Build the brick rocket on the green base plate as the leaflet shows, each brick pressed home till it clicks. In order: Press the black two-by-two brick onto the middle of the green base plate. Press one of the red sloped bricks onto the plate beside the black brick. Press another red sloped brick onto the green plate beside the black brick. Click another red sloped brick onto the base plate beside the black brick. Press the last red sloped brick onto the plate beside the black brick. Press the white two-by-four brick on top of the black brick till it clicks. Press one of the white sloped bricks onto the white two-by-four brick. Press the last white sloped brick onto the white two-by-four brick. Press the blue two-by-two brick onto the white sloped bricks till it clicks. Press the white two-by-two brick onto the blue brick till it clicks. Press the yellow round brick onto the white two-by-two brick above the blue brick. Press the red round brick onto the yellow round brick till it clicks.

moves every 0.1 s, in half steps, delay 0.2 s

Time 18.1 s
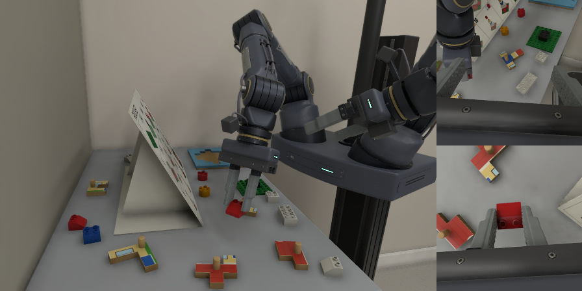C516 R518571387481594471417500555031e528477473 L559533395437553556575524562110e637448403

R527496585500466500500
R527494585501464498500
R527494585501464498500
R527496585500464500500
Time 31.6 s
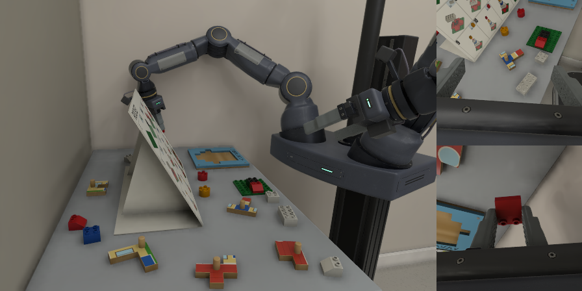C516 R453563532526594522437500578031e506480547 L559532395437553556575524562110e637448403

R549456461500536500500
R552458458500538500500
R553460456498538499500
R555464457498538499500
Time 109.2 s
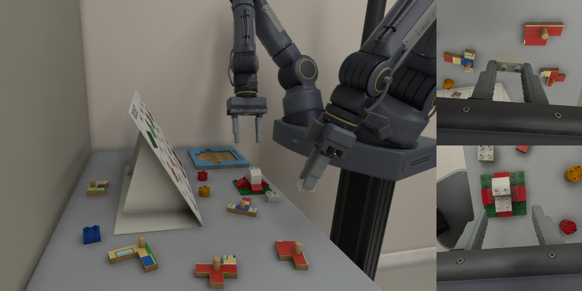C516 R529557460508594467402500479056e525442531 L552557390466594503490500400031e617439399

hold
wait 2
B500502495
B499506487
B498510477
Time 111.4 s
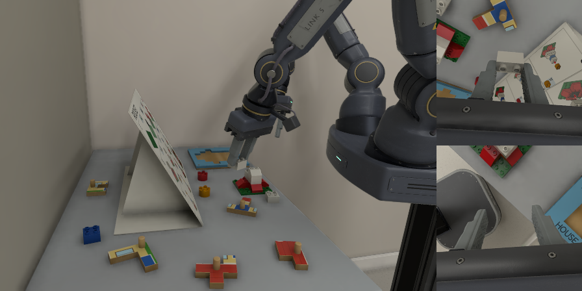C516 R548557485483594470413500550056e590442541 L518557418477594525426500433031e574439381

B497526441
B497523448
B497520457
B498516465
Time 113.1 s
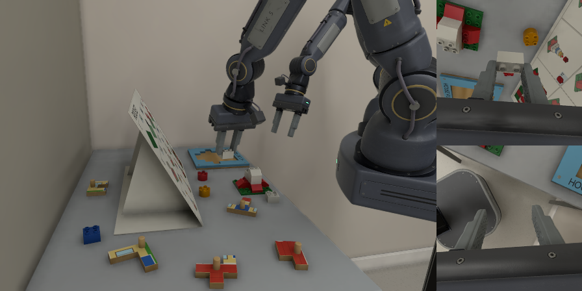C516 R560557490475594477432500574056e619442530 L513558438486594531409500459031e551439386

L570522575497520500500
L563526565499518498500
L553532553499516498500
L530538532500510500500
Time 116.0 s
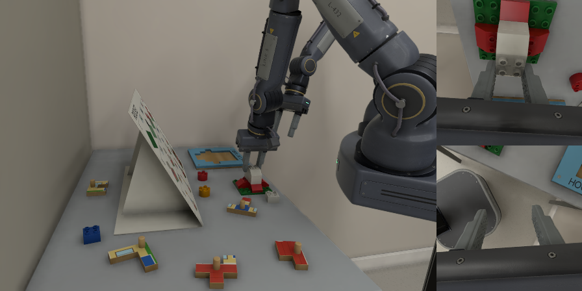C516 R560557491475594477432500574056e619443530 L533578460494595531402501479031e543449415

L502496499
hold
hold
hold
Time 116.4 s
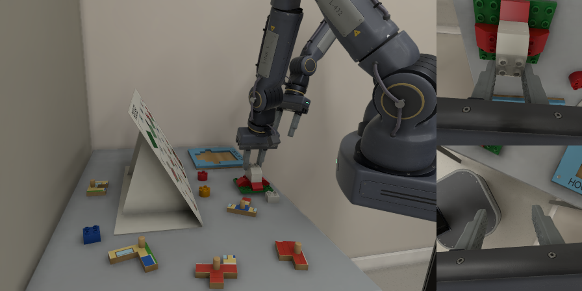C516 R560557490475594477432500574056e619442530 L533576459494595530402501479031e544447414

L502500499500500500516
hold
L502498499
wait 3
L500492497
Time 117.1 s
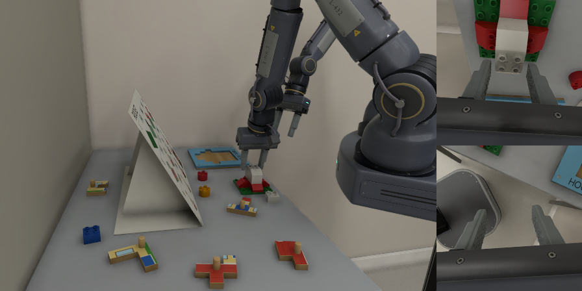C516 R560557490475594477432500574056e619442530 L533576459494595530402501479047e544447414

L502480496
L501470487
L499466474
L494470450
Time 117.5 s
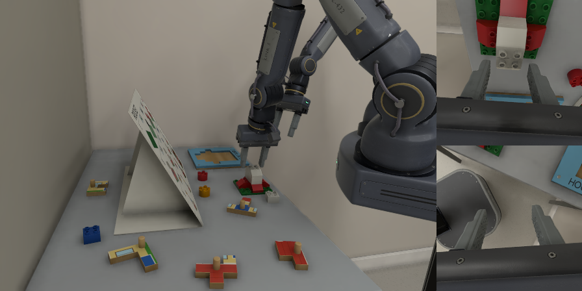C516 R560557490475594477432500574056e619442530 L533573459494595530402501479047e545446413

L487478423
L481486403
L477490394
L474492391
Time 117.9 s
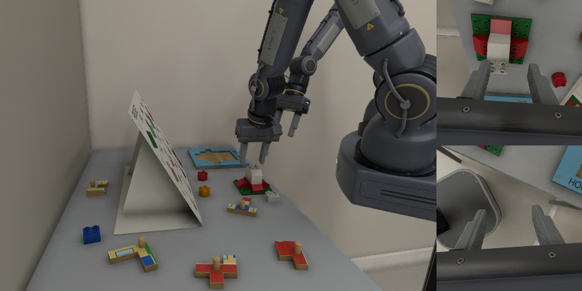C516 R560557490475594477432500574056e619442530 L531568446494595530402501479047e547442400

L474494394
L469496394498500501500
L465498395
L462500397
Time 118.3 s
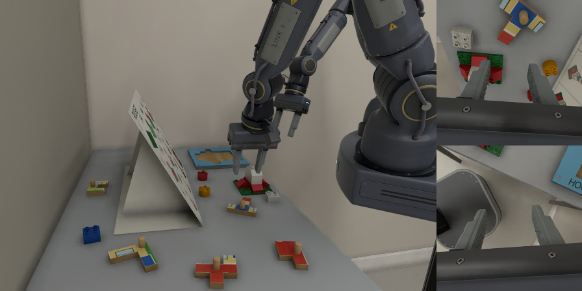C516 R560557490475594477432500574056e619442530 L525566423494595530402501479047e549442376

L460500398500498500500
L456500399500496500500
L451500403500494500500
L446500406501494502500
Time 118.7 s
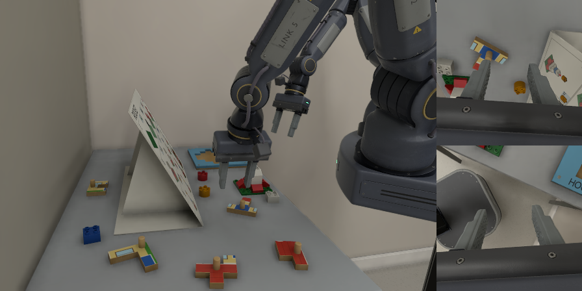C516 R560557490475594477432500574056e619442530 L516566400494595530402500478047e554444359

L438502409501492502500
L431502416501492502500
L425504425500492500500
L416506437500490500500
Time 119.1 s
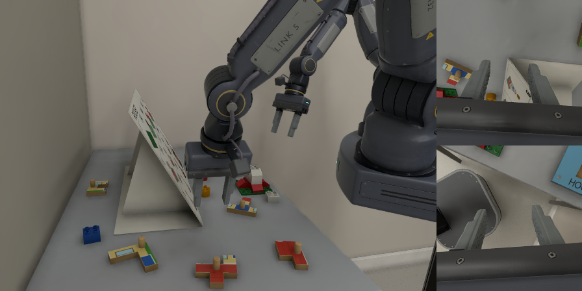C516 R560557490475594477432500574056e619442530 L503567380492595531404500473047e555449349

L409508451501490502500
L402510469501492502500
L398512487501492502500
L395516508501492502500
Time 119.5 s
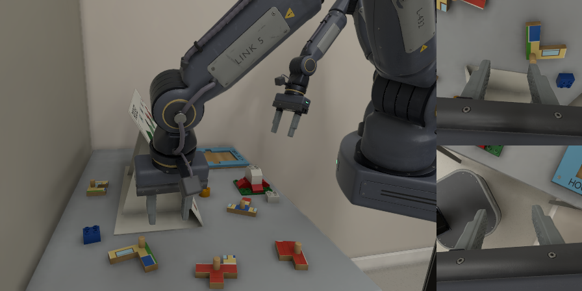C516 R560557490475594477432500574056e619442530 L480569366490594532406501467047e546462345

L399518527500492503500
L404520544500490503500
L410522554501490502500
L427528552
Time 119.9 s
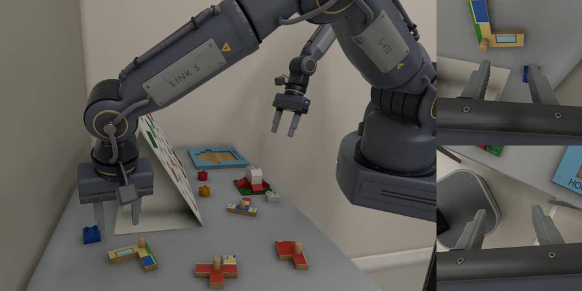C516 R560557490475594477432500574056e619442530 L460573370488594532408501462047e535472348

L444530549500496503500
L465534537
L482540523
L494538509
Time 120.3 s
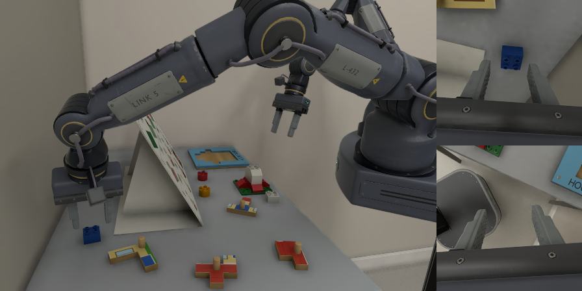C516 R560557490475594477432500574056e619442530 L445579381486594532409501458047e524486358

L500526503
L502514503
hold
L503498500
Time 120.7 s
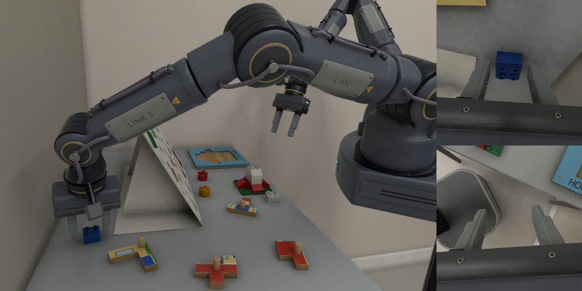C516 R560557490475594477432500574056e619442530 L444587383486594531409500458047e521493361

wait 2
L503498500500500500460
L503498500500500500460
L501498502500500500460
hold
L503498500500500500469
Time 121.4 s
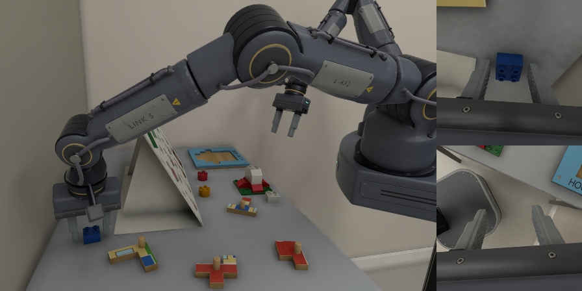C516 R560557490475594477432500574056e619442530 L444588383485594531409500458046e521494361

hold
L503490500
L503478500
L507464495
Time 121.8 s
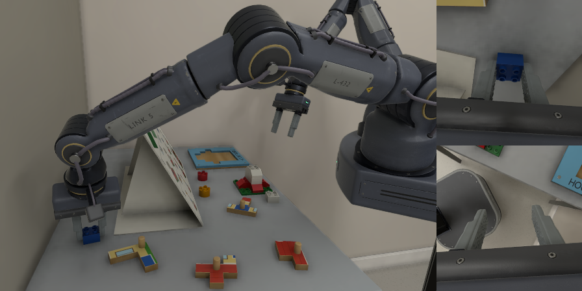C516 R560557490475594477432500574056e619442530 L444587383486594531409500458031e521494361

L511452485
L530450469500502500500
L553452450
L574456445497504500500
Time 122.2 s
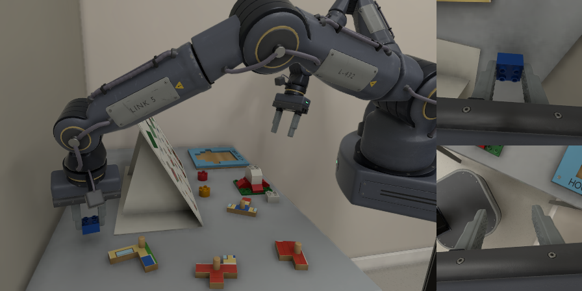C516 R560557490475594477432500574056e619442530 L445579380485594531409500458031e522488359

L589458452496504501500
L598460472494504499500
L601460494493502497500
L603462518493504497500
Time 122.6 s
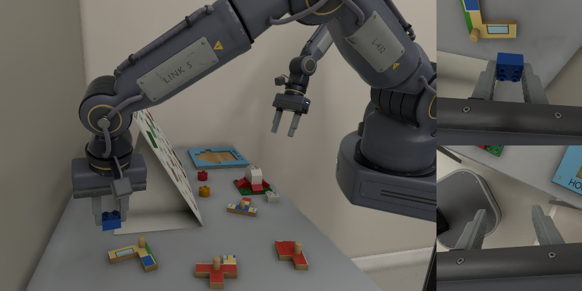C516 R560557490475594477432500574056e619442530 L462570369485594529409498460031e533473351

L601468536494504499500
L595472551496506498500
L588474565500508497500
L582476574503510498500
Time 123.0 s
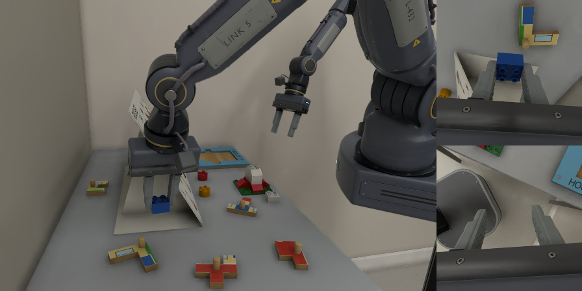C516 R560557490475594477432500574056e619442530 L484563374487596525408497462031e547455351

L579478584504512499500
L573482586507512500500
L568486589509514499500
L566488593507514500500
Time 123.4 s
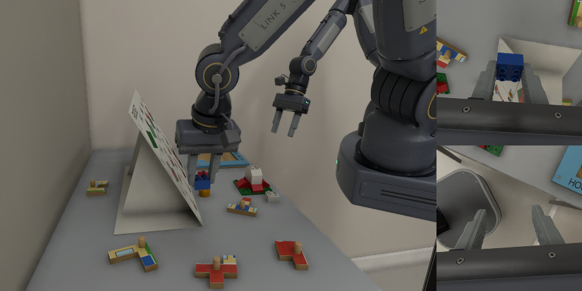C516 R560557490475594477432500574056e619442530 L503558393490595529405499470031e557443357

L563490595506510501500
L558492596504508499500
L554494597
L551498596
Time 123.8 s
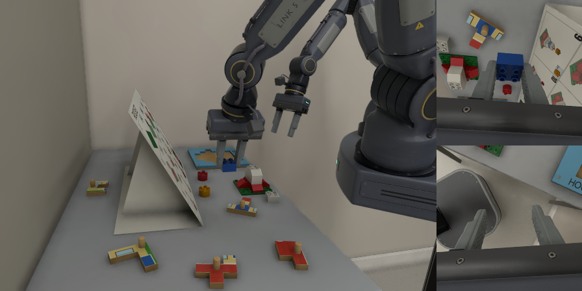C516 R560557490475594477432500574056e619442530 L515556411492594533403500477031e559441361

L549502600500502500500
L547506601
L543510599
L541516596
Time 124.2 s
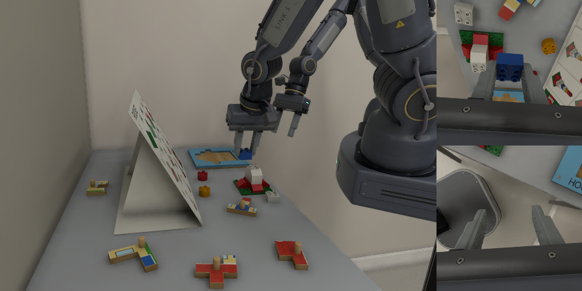C516 R560557490475594477432500574056e619442530 L525556433493594533402500480031e555438372

L533522582
L524532559
L513542532
L506540513
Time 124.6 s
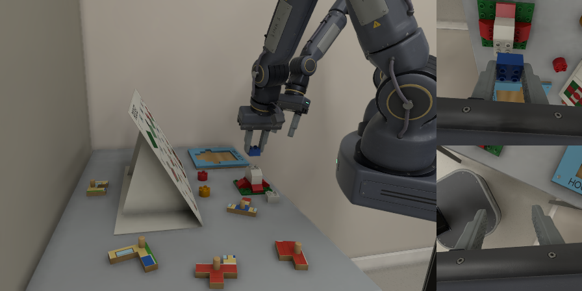C516 R560557491475594477432500574056e619442530 L533561453493594533402500480031e551438392

L502526503
L502514499
hold
hold
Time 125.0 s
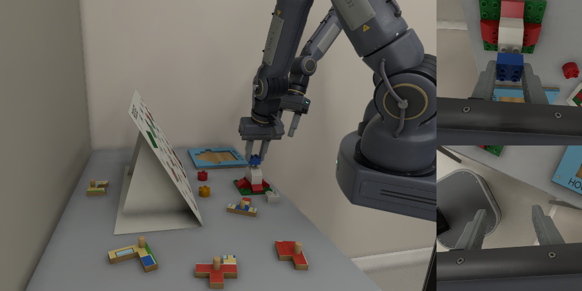C516 R560557490475594477432500574056e619442530 L534568456493594534402500480031e547442403

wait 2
L502502496
L504506495500498500500
L504506495
L503504498
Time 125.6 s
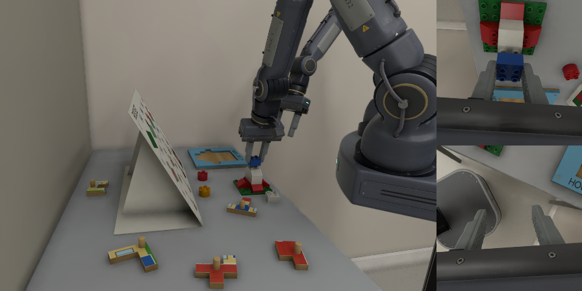C516 R560557490475594477432500574056e619442530 L534569455493594534402500480031e547443404

L502504499
hold
L502502499
L502504499
